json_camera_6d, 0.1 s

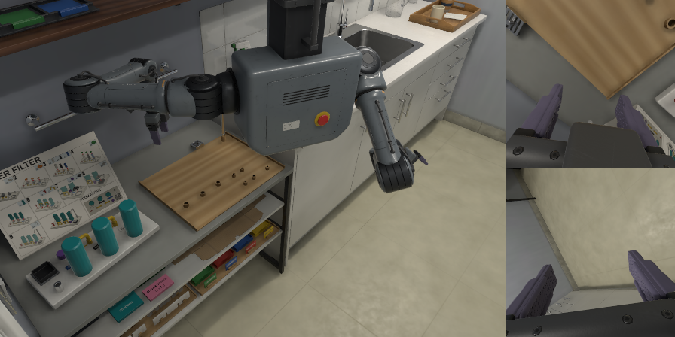R 660 10 1605, 69 40 61, -65 71 27, 94. L -361 -131 1533, 3 72 70, -18 69 -70, 72. Base. Camera 1118, 0 -76 -65
{"right": {"position": [0.660, 0.010, 1.605], "rotation": [0.328, 0.580, -0.745, -0.649, 0.712, 0.268], "gripper": 0.094}, "left": {"position": [-0.361, -0.131, 1.533], "rotation": [0.984, 0.101, -0.149, -0.177, 0.690, -0.702], "gripper": 0.072}, "base": [0.000, 0.000, 0.000]}

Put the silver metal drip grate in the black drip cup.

{"right": {"position": [0.660, 0.010, 1.605], "rotation": [0.329, 0.581, -0.745, -0.649, 0.712, 0.269], "gripper": 0.094}, "left": {"position": [-0.354, -0.133, 1.551], "rotation": [0.999, -0.025, -0.041, -0.010, 0.724, -0.689], "gripper": 0.072}, "base": [0.000, 0.000, 0.000]}
